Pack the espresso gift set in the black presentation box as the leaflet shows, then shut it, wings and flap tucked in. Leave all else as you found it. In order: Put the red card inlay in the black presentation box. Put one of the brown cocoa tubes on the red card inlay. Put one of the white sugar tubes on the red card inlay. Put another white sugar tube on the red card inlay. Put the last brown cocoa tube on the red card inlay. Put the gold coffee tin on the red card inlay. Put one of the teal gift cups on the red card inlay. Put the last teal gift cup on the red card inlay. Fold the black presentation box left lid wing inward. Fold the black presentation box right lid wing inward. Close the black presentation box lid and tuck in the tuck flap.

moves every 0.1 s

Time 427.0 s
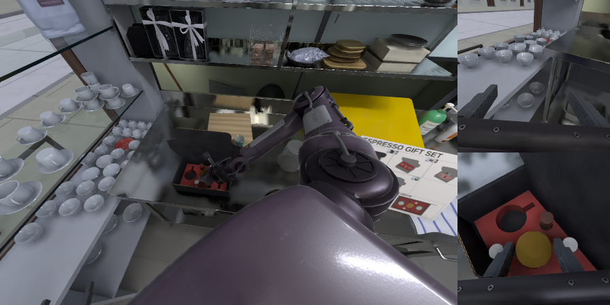C552 R474670343450577540562499579061e567568339 L376671232463529588593504538110e432589133 E458552

R530471499497511496500
R541478498495515496500
R546485499494516495500
R546488500495517495500
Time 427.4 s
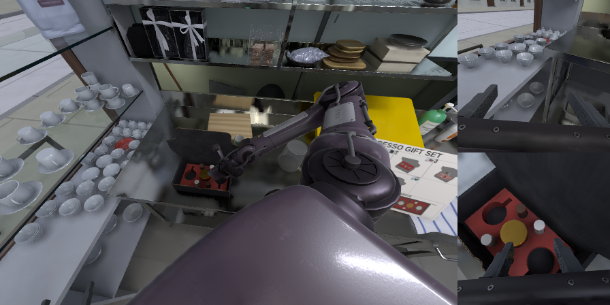C552 R489660343464583543576500565061e581562334 L376670232463529588593504538110e431589134 E458552

R545490501495518496500
R543493501494518497500
R541494502494518497500
R540494502495518497500
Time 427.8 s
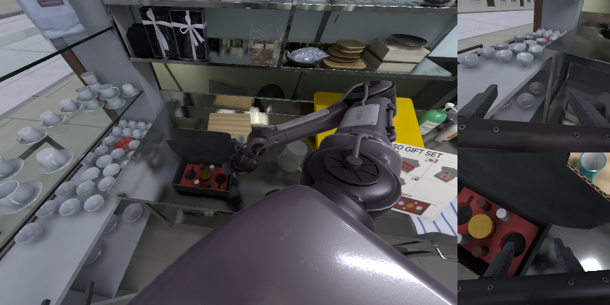C552 R508656344480588543591500542061e591558328 L376671232463529588593504538110e431589133 E458552

R539494503495518497500
R538495504495518498500
R537496504495518499500
R536496505495518499500
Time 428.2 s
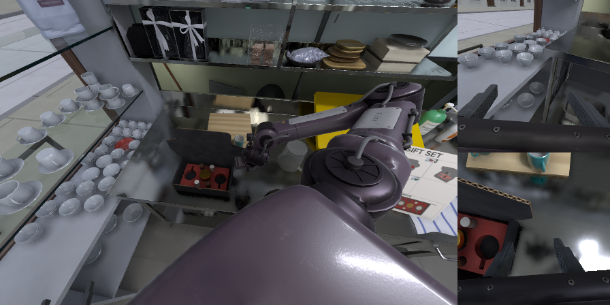C552 R525654346493591540599500516061e598556321 L376671232463529588593504538110e431589134 E458552

R535497506495518499500
R533497508496518499500
R531497510496518500500e509501487
R530497511496518501500
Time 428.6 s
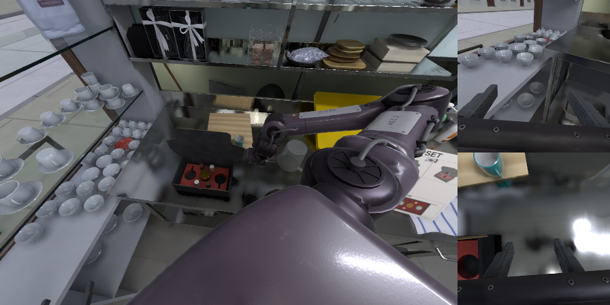C552 R539652350504594534599500488061e603555315 L375670232463529588593504538110e431589134 E458552

R528498513497518500500
R526499516497518500500
R522501519497518501500
R518501523497518501500
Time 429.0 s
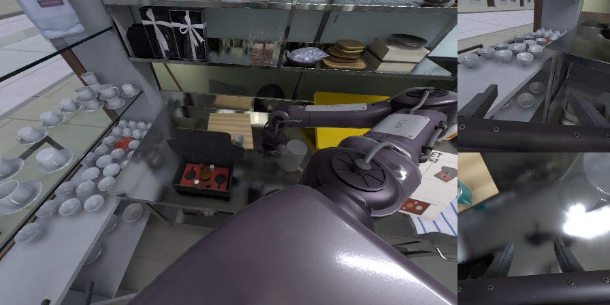C552 R550652358512596527592500460061e604555313 L375670232463529588593504538110e431589134 E458552

R511502525497518501500
R504503526498518501500
R498503527499518502500
R493503526498518502500
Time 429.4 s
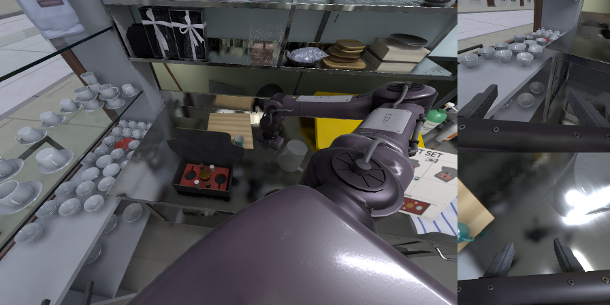C552 R552654370516597519577500436061e598555321 L375670232463529588592504538110e431589133 E458552

R489503524498518501500
R487504523499518501500
R484504522500518501500
R482503521500518501500e469500522
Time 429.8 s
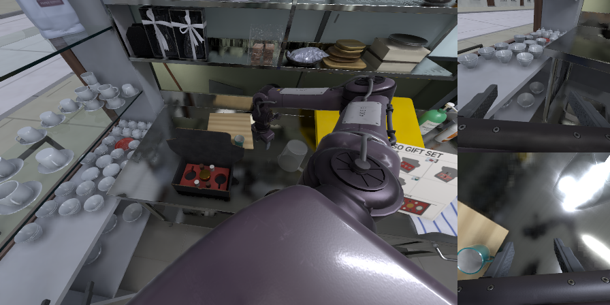C552 R546656381518598512556499417061e585557331 L376670232463529588592504538110e431589133 E458552

R480503520499518502500
R479503520500518502500
R478505519500518501500
R477504519500518501500
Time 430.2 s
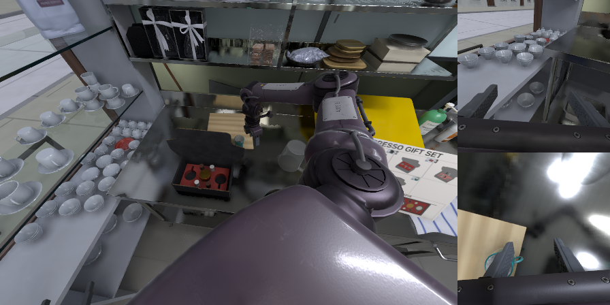C552 R537658390519598505530499405061e570559339 L376671232463529588592504538110e431589133 E458552

R476505519500518501500
R474505519500518501500
R473505518500517501500
R473506517501517501500
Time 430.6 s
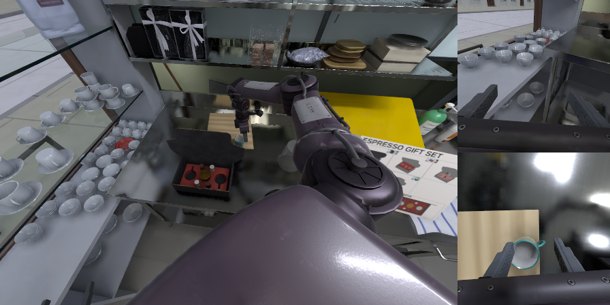C552 R525661399518598499503499400061e550563343 L376671232463529588592504538110e431589133 E458552

R479508513501514500500
R488509507501508500500e459511497
R496506503501504500500e476506497
hold
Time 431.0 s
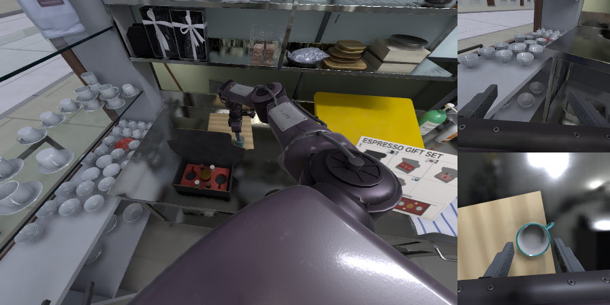C552 R519665403517598497488499401061e534568342 L376671232463529588593504538110e432589133 E458552

R502499499
hold
hold
hold
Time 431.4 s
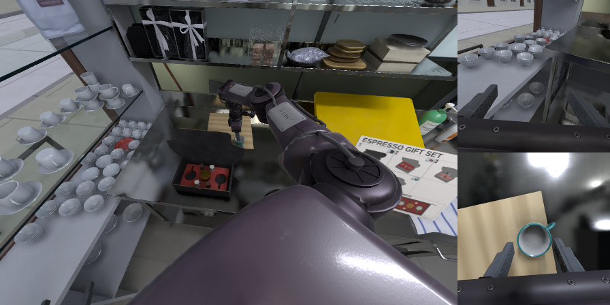C552 R518665403517598498487500401061e533568342 L376670232463529588593504538110e431589133 E458552

hold
R501499497
R501499496
hold
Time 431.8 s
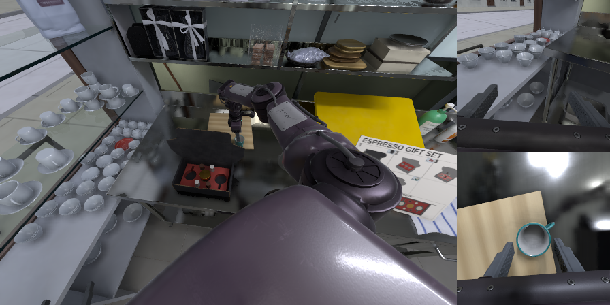C552 R518665402518598498488500401061e535568342 L376671232463529588593504538110e432589133 E458552

hold
hold
R501503499500500500521
R502507499500501500500
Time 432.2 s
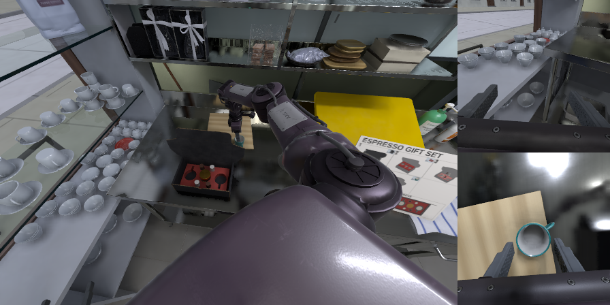C552 R518665403517598498487500401061e534568342 L376671232463529588593504538110e431589133 E458552

R502510498
R502512498
R502513498500501501500
R502512498e486513494
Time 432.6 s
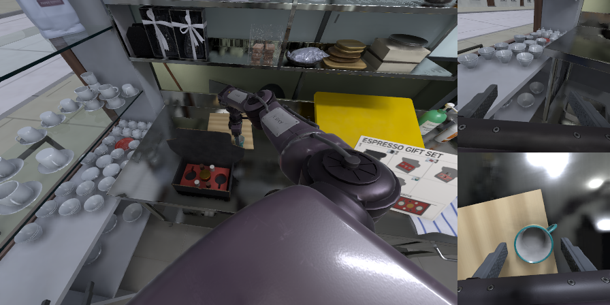C552 R519671403517599497486499401082e529573340 L376671232463529588592504538110e432589133 E458552

R502510498
R502509498
hold
hold
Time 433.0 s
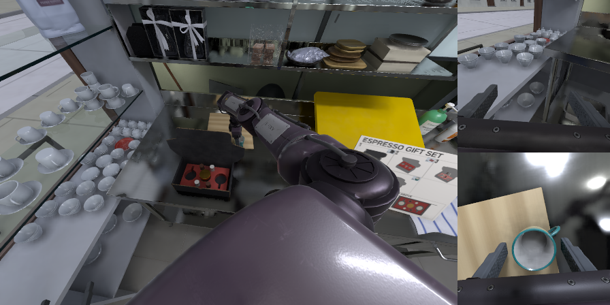C552 R519675403517599497486499401082e525577338 L376670232463529588592504538110e432589133 E458552

R502499498
hold
R501499497500500500471
hold
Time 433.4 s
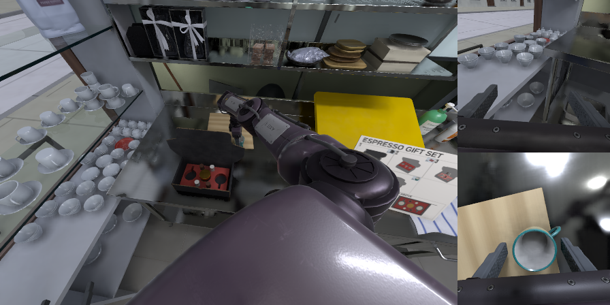C552 R519675403517599497486499401082e525577338 L376670232463529588593504538110e431589133 E458552

hold
hold
hold
hold
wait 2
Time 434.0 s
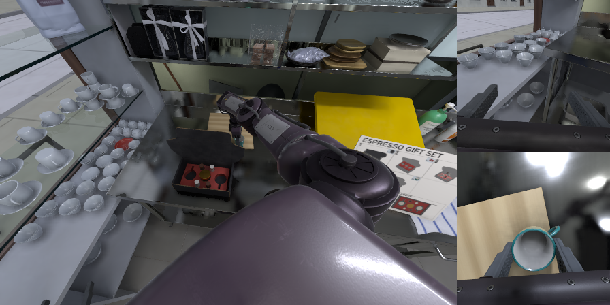C552 R519675403517599497486499401060e525577338 L376670232463529588593504538110e432589133 E458552

R502499498500500500490
R502498498
R502492498e511487506
R501482498501499500500
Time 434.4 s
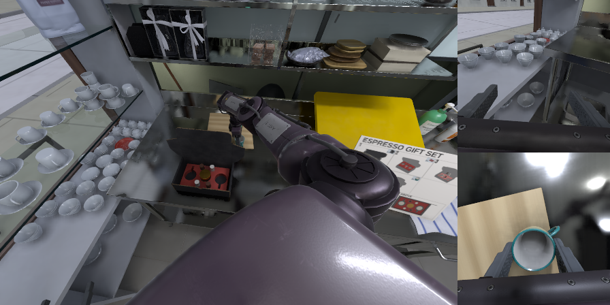C552 R519674403517598497486499401060e527575339 L376670232463529588592504538110e432589133 E458552

R500469497500496500500
R497460495500493500500
R493456493500488500500
R489456491499483500500
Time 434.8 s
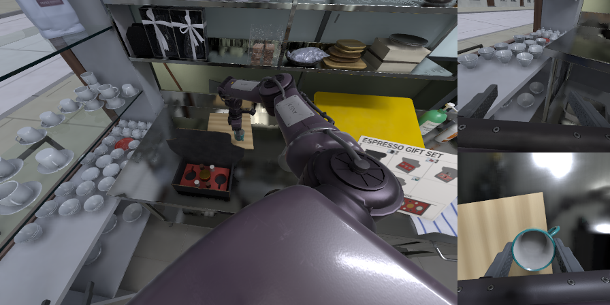C552 R517658402517599500497500400060e541561343 L376670232463529588593504538110e431589133 E458552

R486458489499482500500
R486460489500482500500e509470500 Le499501501
R486462488500482500500e505471499
R485462487500482500500e505476498
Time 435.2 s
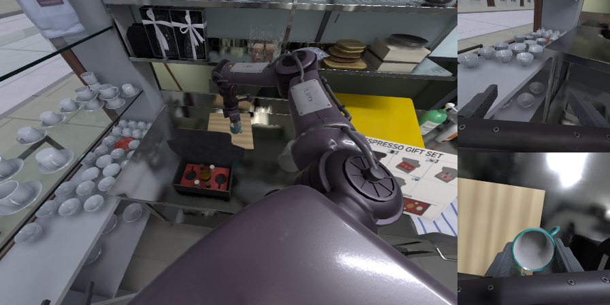C552 R511640397517599504526500403060e547548344 L376670232463529588593504538110e431589133 E458552

R485464486500482500500e503476497
R484465486500482500500e501476496
R483466485500482500500e498474495
R482467483499482500500e496476495
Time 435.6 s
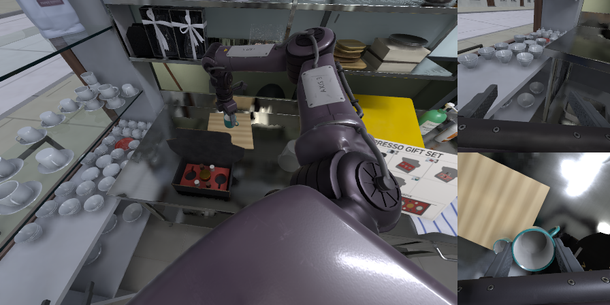C552 R503625391515598509552500414060e549536342 L376670232463529588592504538110e431589133 E458552

R481468482499482500500
R480469481500482500500e495480494
R479471479500481500500e493478493
R479472478500482500500e493480493
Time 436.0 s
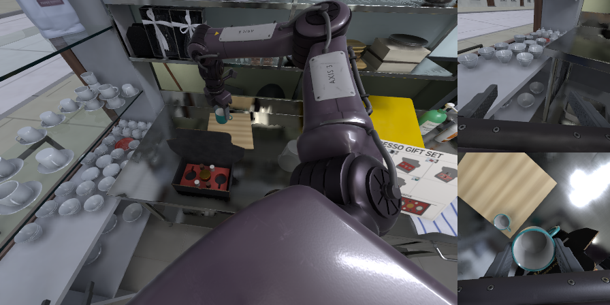C552 R494611383512599513574500433060e549527339 L376671232463529588592504538110e431589133 E458552

R478474477500482500500e491479492
R477477475500482500500e489479491
R476481473500482500500e489484493
R474484472500482500500e487484492
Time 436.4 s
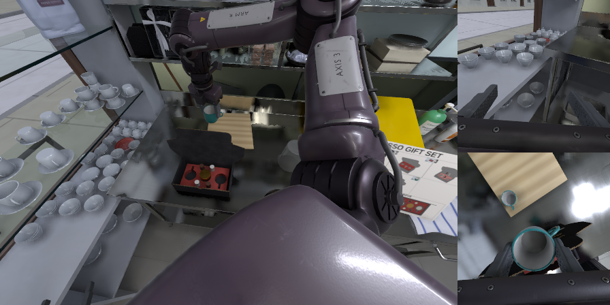C552 R484601372508598516590500456060e546519335 L376671232463529588592504538110e432589133 E458552

R473488471500482500500e485483490
R474492469499482500500e485487492
R473499468499482500500e485493495
R473505469500482501500
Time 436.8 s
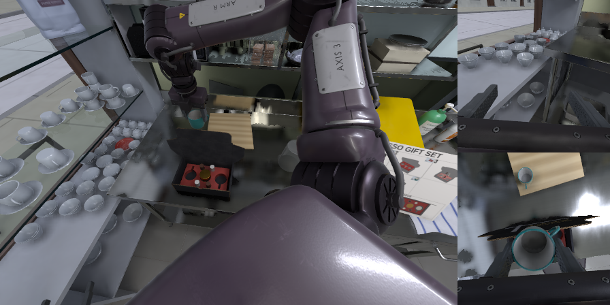C552 R471598359504598517599499483060e540513332 L376671232463529588592504538110e432589133 E458552

R475513470500482501500
R476519472500481500500
R479527475500482500500
R482532479500482501500
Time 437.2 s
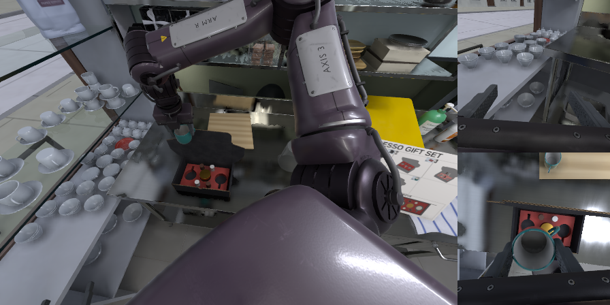C552 R460607346499598518599499512060e532515332 L376671232463529588592504538110e432589133 E458552

R485536482499482501500
R488539486500482501500
R491542491500482501500
R494544495500482500500e488529510
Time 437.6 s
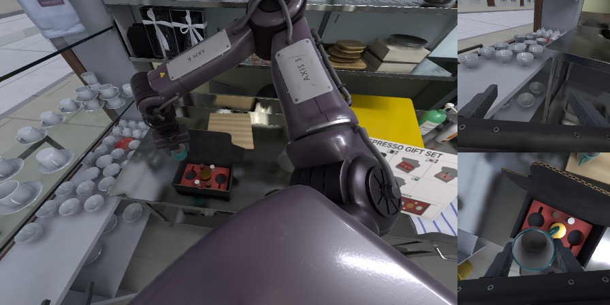C552 R454625339493599516592500539060e525522335 L376671232463529588593504538110e432589133 E458552

R497546499500482500500e493534512
R499547503500482501500e496536511
R502548508500481501500e501539511
R505548510500482501500e504543510
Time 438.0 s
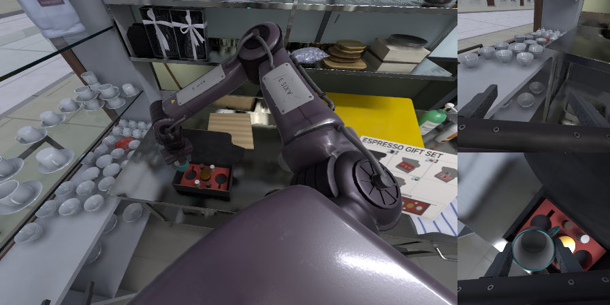C552 R452646340489599513577500564060e523538339 L376671232463529588593504538110e432589133 E458552

R506546512500485501500e507541508
R507541512500488500500e506537505
R505531507500493500500e501527501
R503520501
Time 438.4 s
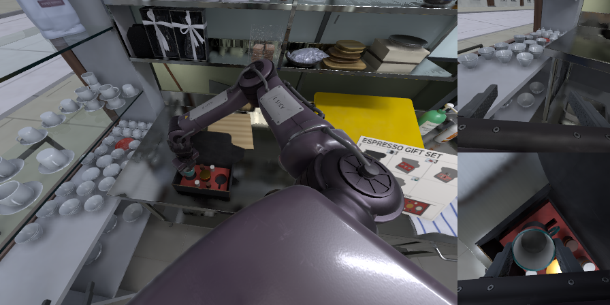C552 R454665344487599511564500577060e525554341 L376671232463529588593504538110e432589133 E458552

R501508499
hold
hold
hold
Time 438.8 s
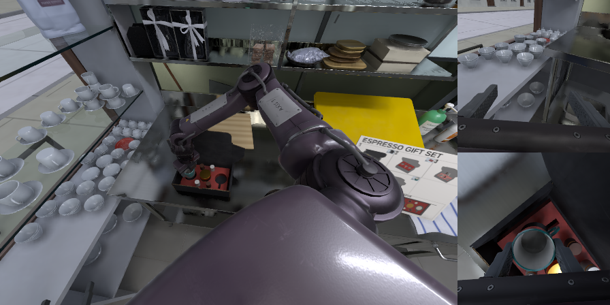C552 R454667345487599511564500577060e524555342 L376671232463529588593504538110e432589133 E458552

hold
hold
R501499501
R502499502
R502499501
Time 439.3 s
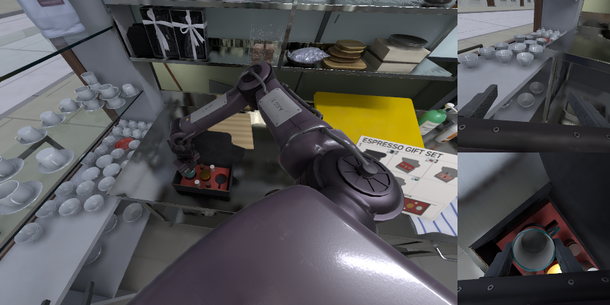C552 R454667345487599511564500577060e524555342 L376671232463529588593504538110e432589133 E458552

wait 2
R501500500
R501503500501500501500
R500505499
R501505499
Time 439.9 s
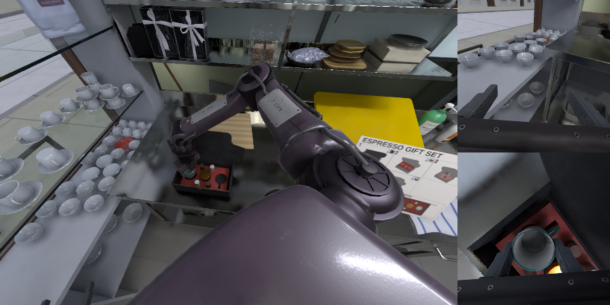C552 R454668345486598512564500577060e524556341 L376671232463529588593504538110e432589133 E458552

R501504500
R502504500
R502504500
R501504500
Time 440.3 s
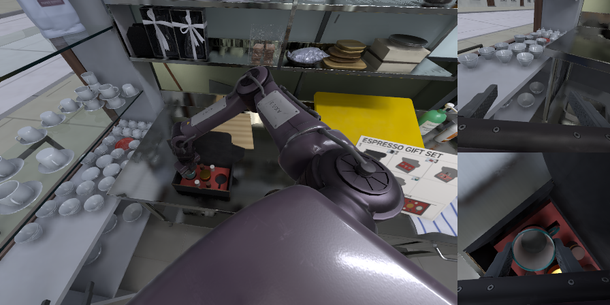C552 R454671345486598512564500577060e524558341 L376671232463529588593504538110e432589133 E458552

R501505500
R501505500
R502504500
R502504500
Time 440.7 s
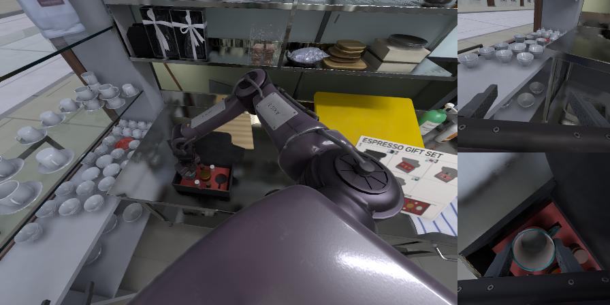C552 R454673345486598512564500577060e523559341 L376671232463529588593504538110e432589133 E458552

R502504500
R501504500
R501504500
R502503499
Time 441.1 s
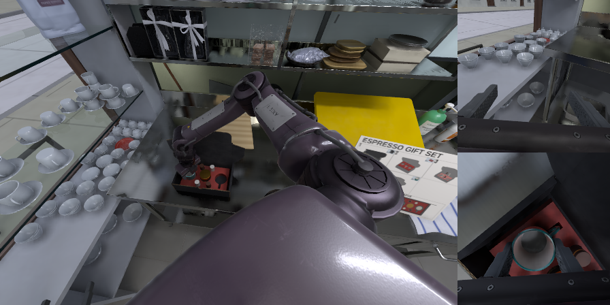C552 R454675345486598512564500577060e522561341 L376671232463529588593504538110e432589133 E458552

R502501499
hold
hold
R501500500500500500510
R501500500500500500506
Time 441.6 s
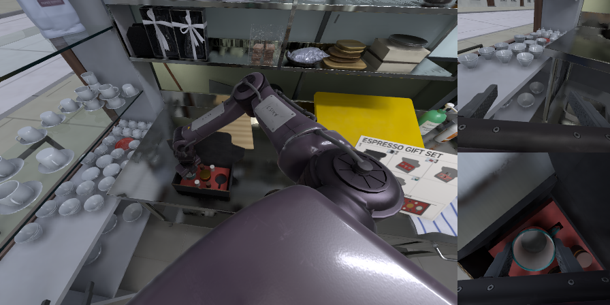C552 R454676345487598512564500577060e522561341 L376671232463529588593504538110e432589133 E458552

hold
hold
hold
hold
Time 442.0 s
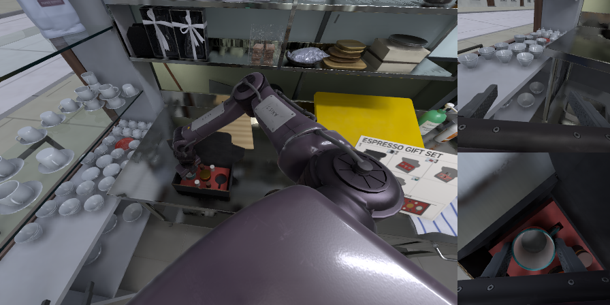C552 R454676345487598512564500577066e522561341 L376671232463529588593504538110e432589133 E458552

R501499500
hold
R501498500
hold
R502495499
R502489499
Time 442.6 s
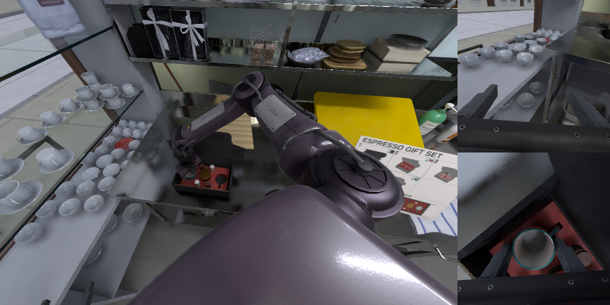C552 R454675345487598512564500577066e522560341 L376671232463529588593504538110e432589133 E458552

R501478499501500501500
R499465498502500502500
R497455495503500504500
R497450494504500505500e513472502
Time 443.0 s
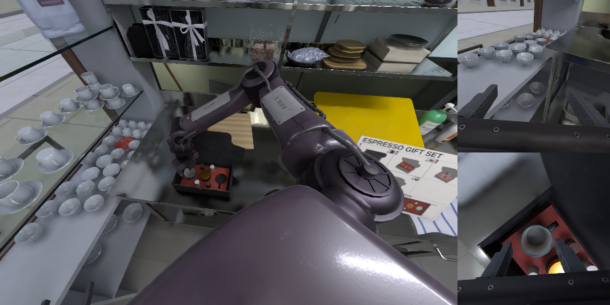C552 R453661344483597515564500577066e527553342 L376671232463529588593504538110e432589133 E458552

R497447495505500506500
R498447497505502506500
R499448500505503505500
R500448503505504505500
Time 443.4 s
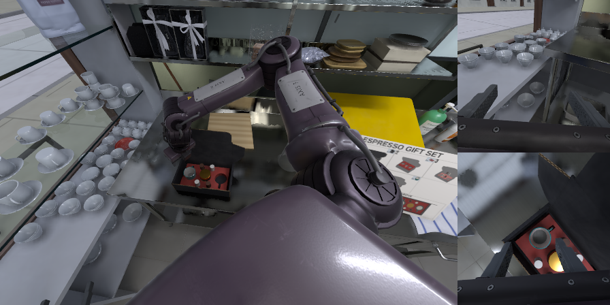C552 R451637343475594523566500575066e535541343 L376670232463529588593504538110e431589133 E458552

R502448507504505505500
R504449511504505504500e514478496
R507451517504506503500e514479495
R510454523504507503500e516483495
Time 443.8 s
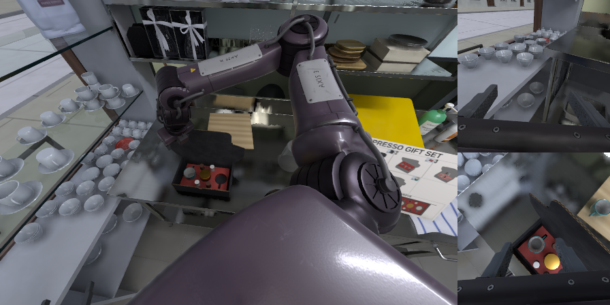C552 R452614348470590531572500570066e543532341 L376671232463529588593504538110e432589133 E458552

R515463531503508503500
R519474540502508502500
R521489545502507501500
R522503547502507501500
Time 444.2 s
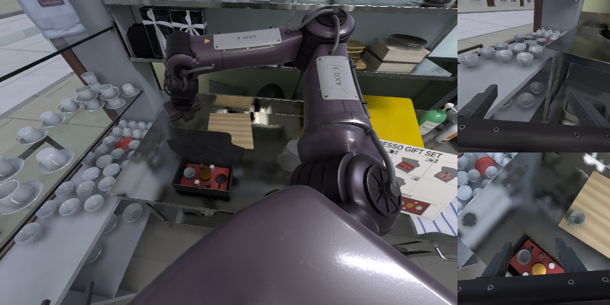C552 R459602365471588538579500561066e552530340 L376671232463529588593504538110e431589134 E458552

R522515545501508501500
R521524541501508501500
R519530537500506500500e502512503
R518535534499505499500e498511503
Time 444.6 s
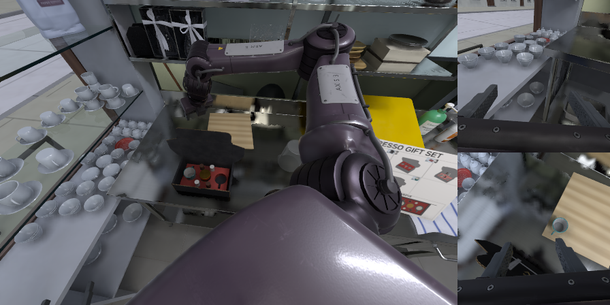C552 R468613383476588541586500552066e556536341 L376671232463529588593504538110e431589133 E458552

R516537530499504499500e494513504
R515541527499504499500
R514543525498502499500
R513544523497501499500
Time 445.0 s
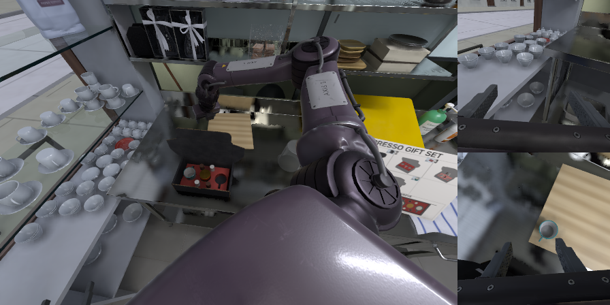C552 R474631397480590540588499547066e553543343 L376671232463529588593504538110e431589133 E458552

R511545520496500499500
R510547517496498498500
R509547515496497498500
R507545513496497498500
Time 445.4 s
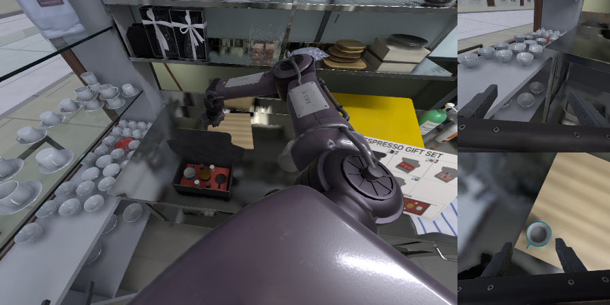C552 R478652406482593533588500548066e545552344 L376671232463529588592504538110e431589133 E458552

R505537509497497499500
R502525504498498500500
R501513501499499500500
R500504499
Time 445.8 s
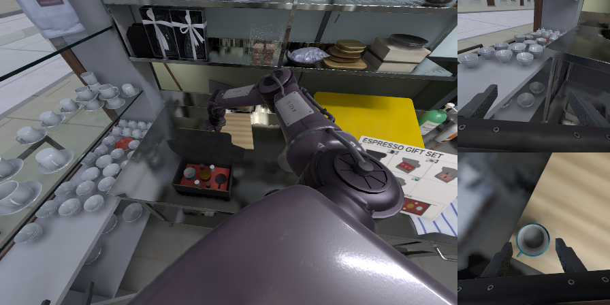C552 R480664409482594529586500551066e539560343 L376671232463529588592504538110e432589133 E458552

R501500499
hold
hold
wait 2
R500499498
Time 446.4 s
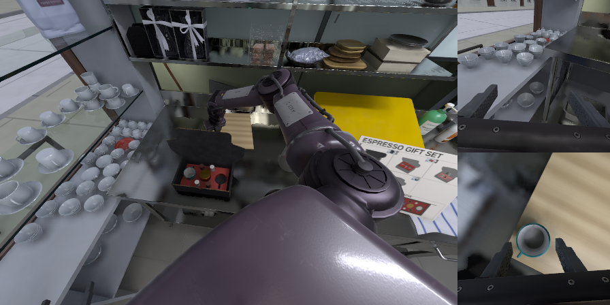C552 R479665409482594529586500551066e539560344 L376671232463529588593504538110e432589133 E458552

hold
hold
hold
R501504500500500500516
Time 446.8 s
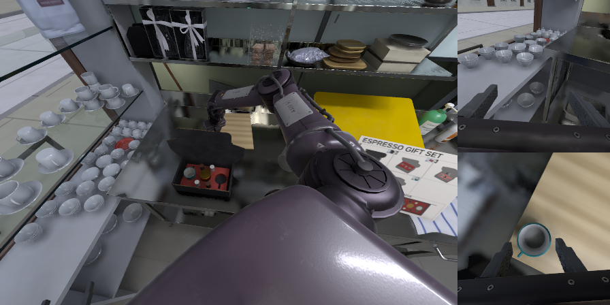C552 R479665409482594529586500551066e539560344 L376671232463529588593504538110e432589133 E458552

R500508501
R499510502
R499511502
R500512502501501500500
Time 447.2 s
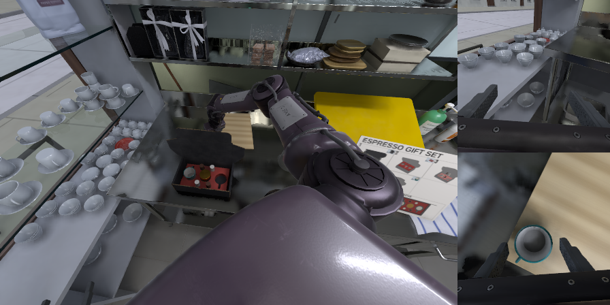C552 R479670410483594529586500551082e536564343 L376671232463529588592504538110e432589133 E458552

R499512502
R499511502500500500500
R499509501
R501505500
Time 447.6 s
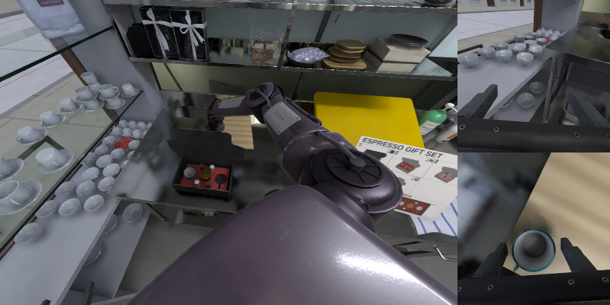C552 R478675411483594530586500551082e532568342 L376671232463529588592504538110e432589133 E458552

hold
hold
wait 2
R501499499500500500471
hold
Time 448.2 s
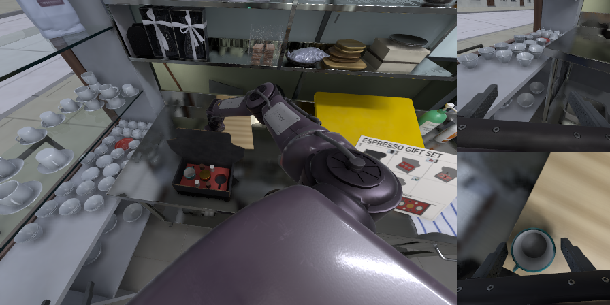C552 R478675411483594530586500551082e531568342 L376671232463529588593504538110e432589133 E458552

hold
hold
hold
hold
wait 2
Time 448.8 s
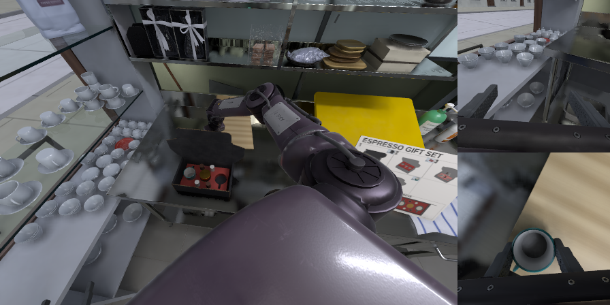C552 R478675411483594530586500551060e531568342 L376671232463529588593504538110e432589133 E458552

R501492499500500500490
R501482499
R500468498500497500500
R499457495500492500500
